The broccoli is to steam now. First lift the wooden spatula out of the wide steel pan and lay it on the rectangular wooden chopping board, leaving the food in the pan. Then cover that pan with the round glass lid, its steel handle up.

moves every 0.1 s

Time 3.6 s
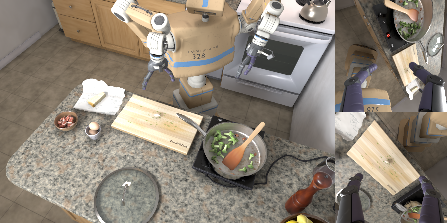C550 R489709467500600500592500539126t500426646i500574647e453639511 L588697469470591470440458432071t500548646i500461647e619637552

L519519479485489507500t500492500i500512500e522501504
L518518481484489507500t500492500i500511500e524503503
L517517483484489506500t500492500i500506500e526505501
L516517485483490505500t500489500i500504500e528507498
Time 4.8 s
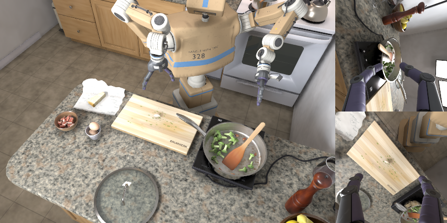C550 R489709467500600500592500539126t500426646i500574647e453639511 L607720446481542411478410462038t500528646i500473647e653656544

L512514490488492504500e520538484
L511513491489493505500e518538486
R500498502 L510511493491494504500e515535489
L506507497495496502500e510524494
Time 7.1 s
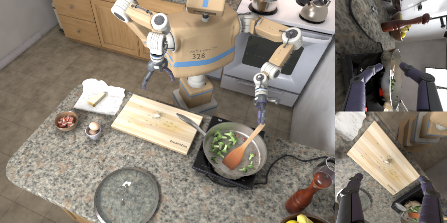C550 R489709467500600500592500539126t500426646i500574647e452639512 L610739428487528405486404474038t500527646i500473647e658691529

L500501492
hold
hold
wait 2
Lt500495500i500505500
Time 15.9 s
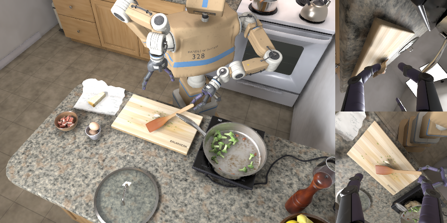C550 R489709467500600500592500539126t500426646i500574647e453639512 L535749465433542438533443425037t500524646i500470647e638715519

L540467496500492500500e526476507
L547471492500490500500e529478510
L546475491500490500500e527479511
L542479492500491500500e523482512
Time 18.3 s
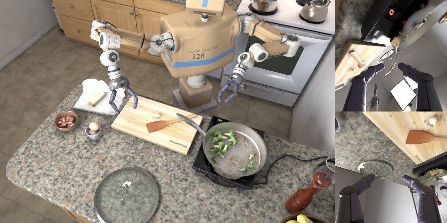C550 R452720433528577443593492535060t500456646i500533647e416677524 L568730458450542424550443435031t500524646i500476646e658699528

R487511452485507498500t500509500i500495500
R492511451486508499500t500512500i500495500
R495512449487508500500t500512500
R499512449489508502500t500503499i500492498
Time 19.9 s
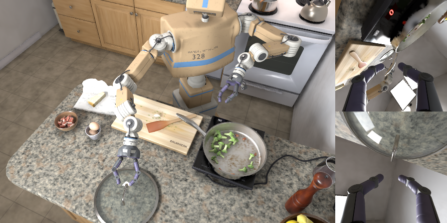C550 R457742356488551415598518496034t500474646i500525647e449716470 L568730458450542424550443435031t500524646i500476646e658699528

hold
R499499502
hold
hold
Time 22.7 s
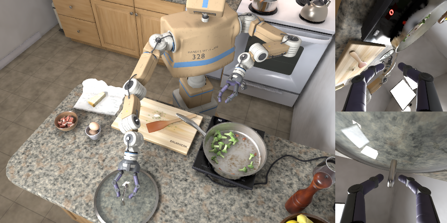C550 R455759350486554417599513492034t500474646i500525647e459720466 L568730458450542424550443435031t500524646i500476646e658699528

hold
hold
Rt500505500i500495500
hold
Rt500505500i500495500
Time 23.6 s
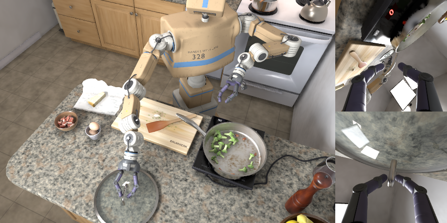C550 R455759351486554417599513492016t500484646i500516647e458720466 L568730458450542424550443435031t500524646i500476646e658699528

Rt500505500i500494500
Rt500505500i500494500
Rt500505500i500494500
Rt500505500i500494500
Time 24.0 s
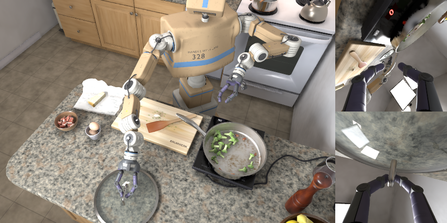C550 R455759351486554417599513492003t500490646i500509647e458720466 L568730458450542424550443435031t500524646i500476646e658699528

Rt500505500i500495500
R501496503t500503499i500494498
R501493503t500514493i500479489
R501489503t500509496i500486493
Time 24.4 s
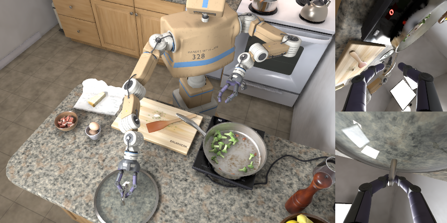C550 R455759351486554417599513492000t500494646i500504646e458719466 L568730458450542424550443435031t500524646i500476646e658699528

R501485502i500488494
R501479503t500519490i500473483
R501475504t500529481i500460469
R501473504t500530479i500457465
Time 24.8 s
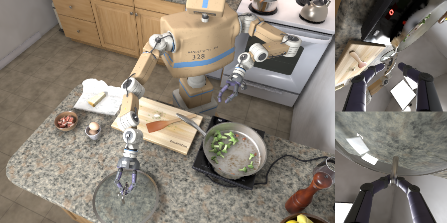C550 R455753350486554417599513492000t500498644i500503646e457717466 L568730458450542424550443435031t500524646i500476646e658699528

R501477504t500526481i500459466
R501483503t500525482i500457464
Ri500456464
hold
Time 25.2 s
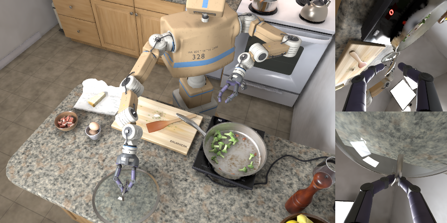C550 R455747351486554417599513492000t500499643i500506648e456715466 L568730458450542424550443435031t500524646i500476646e658699528

hold
Ri500455463
R505492504
R511485504500498499500i500454462
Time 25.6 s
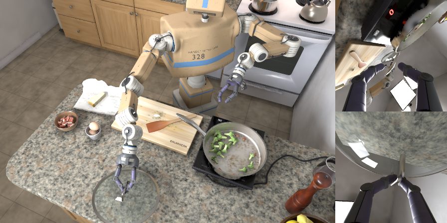C550 R456747351486554417599513492000t500499643i500507648e456714466 L568730458450542424550443435031t500524646i500476646e658699528

R518478504500497499500
R525472504500495499500
R530468504500494500500
R536463505500493500500
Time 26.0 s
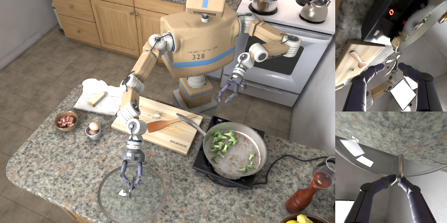C550 R465737351492554416599512498000t500499643i500507648e458711465 L568730458450542424550443435031t500524646i500476646e658699528

R540461506500492500500
R544461508500491499500
R545465510500490499500
R547468511500490500500
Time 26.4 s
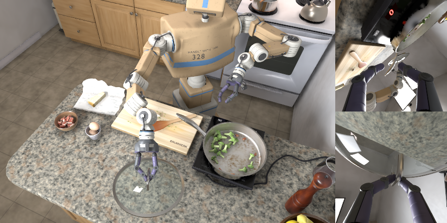C550 R483723353502554416599512510000t500499643i500507648e463705462 L568730458450542424550443435031t500524646i500476646e658699528

R548471513500490500500
R551473515500489500500
R552478516500488500500e519486495
R552481517500488499500
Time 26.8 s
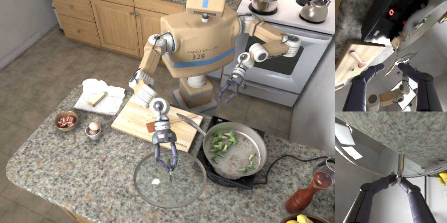C550 R504713358515554417596512526000t500499643i500507648e470700461 L568730458450542424550443435031t500524646i500476646e658699528

R551486519500488499500
R552489521500488500500
R553492522500488500500
R552493523500488500500
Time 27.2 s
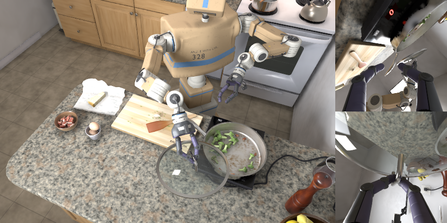C550 R526709365529554421590512541000t500499643i500507648e477699459 L568730458450542424550443435031t500524646i500476646e658699528

R552495525500487499500
R549496526500488499500
R548498528500488500500
R546500530500488500500
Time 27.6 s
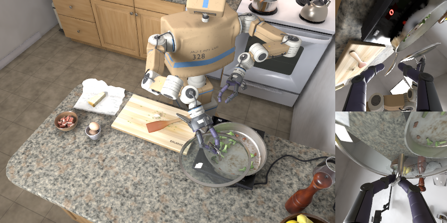C550 R547709375542554427582512556000t500499643i500507648e485700459 L568730458450542425550443435031t500524646i500476646e658699528

R542501531500489500500
R536502530500490500500
R531502530500491500500
R526503528500493500500
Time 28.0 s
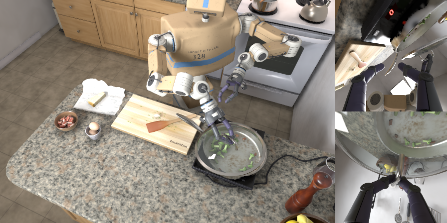C550 R563711387552554434573513567000t500499643i500507648e490703459 L568730458450542424550443435031t500524646i500476646e658699528

R522503526500494499500
R518504524501494499500
R514503520501495500500
R511501517500496500500
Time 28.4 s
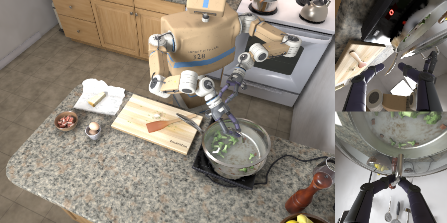C550 R571713396557554438568512573000t500499643i500507648e492706459 L568730458450542424550443435031t500524646i500476646e658699528

R508500512
R504499507
hold
hold
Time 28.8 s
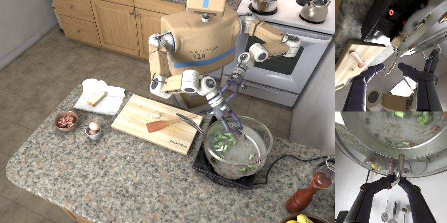C550 R573714399558554439566512574000t500499643i500507648e493707460 L568730458450542424550443435031t500524646i500476646e658699528

hold
hold
hold
R499497502
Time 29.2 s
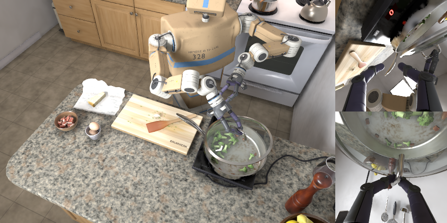C550 R573714399558554439566512574000t500499643i500507648e493707460 L568730458450542424550443435031t500524646i500476646e658699528

hold
R499497502
hold
hold
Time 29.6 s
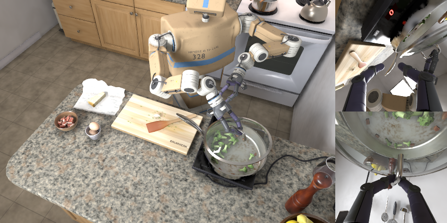C550 R573714399558554439566512574000t500499643i500507648e493707460 L568730458450542424550443435031t500524646i500476646e658699528

R500502503
R500506503
R500509503
R500509502
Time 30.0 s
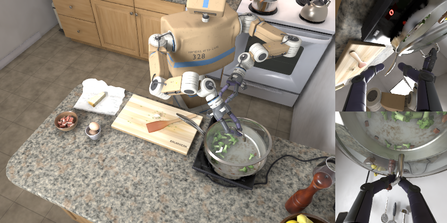C550 R573717399558554439566512574000t500499643i500507648e492709460 L568730458450542424550443435031t500524646i500476646e658699528

R500508503
R500507502
R501506500
R503506498
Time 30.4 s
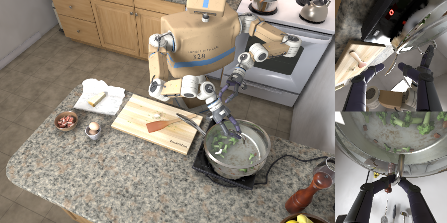C550 R573721399558554439566512574000t500499643i500507648e491712460 L568730458450542424550443435031t500524646i500476646e658699528

R504507498
R503508498
R503506498
R502506498
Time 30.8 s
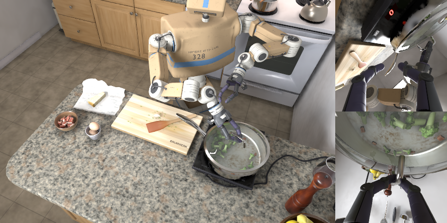C550 R575725397558554439566512574000t500499643i500507648e491714460 L568730458450542424550443435031t500524646i500476646e658699528

R502506499
R502506500
R501504501
R501503502
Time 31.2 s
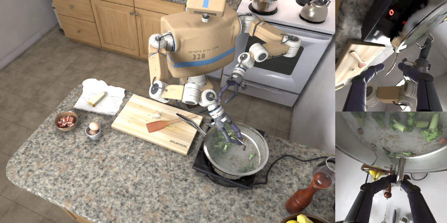C550 R576729396558554439566512574000t500499643i500507648e491716461 L568730458450542424550443435031t500524646i500476646e658699528

hold
R500500502
hold
hold
R500501502t500524484i500455464
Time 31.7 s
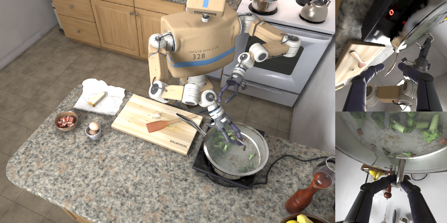C550 R576729396558554439566512574000t500500643i500507648e491717461 L568730458450542424550443435031t500524646i500476646e658699528

Rt500514491i500466476
Rt500492500i500494493
Rt500477503i500515498
Rt500478503i500518499
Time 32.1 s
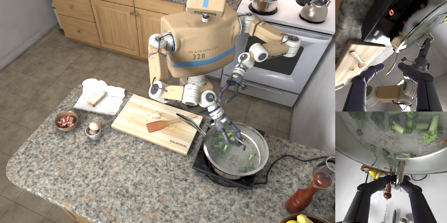C550 R576730396558554439566512574001t500490644i500508645e491717461 L568730458450542424550443435031t500524646i500476646e658699528

R500497501
R500495501i500509501
R500492502
R498484502
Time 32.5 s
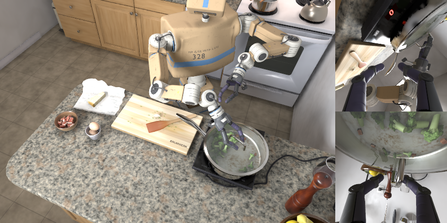C550 R576729396558554439566512574033t500475646i500524647e492716461 L568730458450542424550443435031t500524646i500476646e658699528

R497475502
R492467507
R486464514
R481463519e491476497
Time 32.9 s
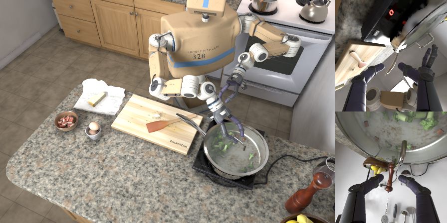C550 R573717398559554439566512574033t500475646i500525647e492709460 L568730458450542424550443435031t500524646i500476646e658699528

R480467521e485474497
R482473520e484473499
R485478518e484475500
R491486512
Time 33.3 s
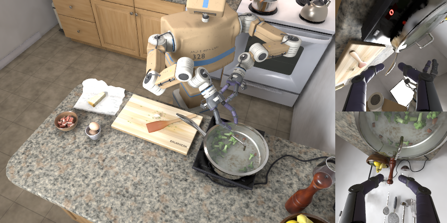C550 R565706405558553439566512574033t500475646i500525647e484699459 L568730458450542424550443435031t500524646i500476646e658699528

R496494506
hold
hold
hold
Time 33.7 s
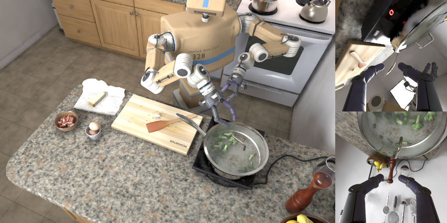C550 R564705406558554439566512574033t500475646i500525647e483697459 L568730458450542424550443435031t500524646i500476646e658699528

hold
hold
hold
hold
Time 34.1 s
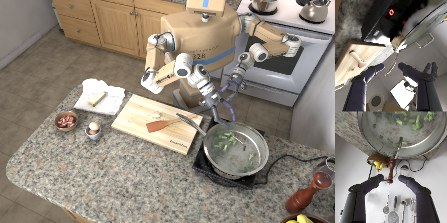C550 R564705406558554439566512574033t500475646i500525647e483697459 L568730458450542424550443435031t500524646i500476646e658699528

hold
hold
hold
hold
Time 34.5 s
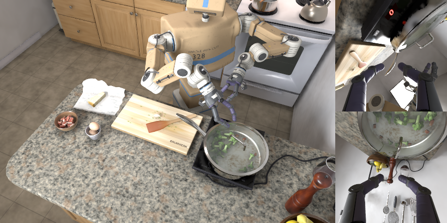C550 R564705406558554439566512574033t500475646i500525647e484697459 L568730458450542424550443435031t500524646i500476646e658699528

done
